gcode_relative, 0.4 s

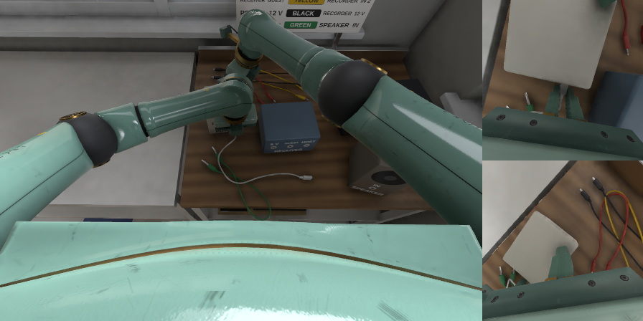R 596 26 880, 11 29 -95, 86 -51 -6, 0. L 470 23 827, 20 4 -98, 15 -99 -1, 13. Base. Head 0 66. Camera 103 0 1409, 41 0 -91, 1 -100 0

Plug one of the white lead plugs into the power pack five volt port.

T2 G91 G1 X-6.4 Y0.6 Z0.9 A0.0 B0.1 C0.1 S25.8
